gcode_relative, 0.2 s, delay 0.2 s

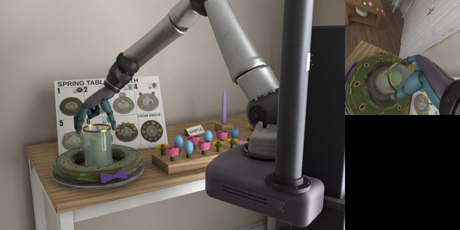R 616 106 948, 0 0 -100, 58 82 0, 96, tips 15 -10 123, 24 104 125, 6 104 126, -10 41 57, -22 41 52. Base. Camera -348 844 1273, 64 -74 -23, -76 -65 -1

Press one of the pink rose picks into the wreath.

G91 G1 X-0.2 Y0.0 Z6.4
M100 (little) 0.8 -2.2 3.6
